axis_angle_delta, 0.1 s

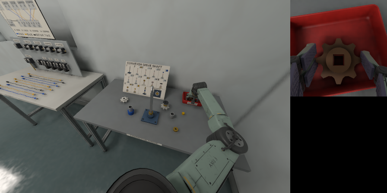R 853 -471 34, 47 -28 -84, -52 -85 0, 73. Base. Camera 241 -6 605, 76 -5 -65, -7 -100 0

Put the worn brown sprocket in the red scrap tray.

position: 0.0 0.0 -0.4; gripper: 9.1
base: 0.0 0.0 0.0
